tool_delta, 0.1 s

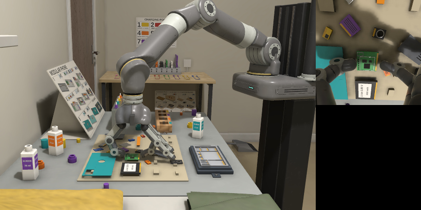R -73 389 955, 0 100 0, 100 0 3, 47, tips 0 -36 158, 30 122 159, 0 34 160, -30 122 159. Camera 407, 0 23 97, 100 -2 0

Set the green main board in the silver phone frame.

R500500502500500500501t500500499i500504497m500500500r500504496
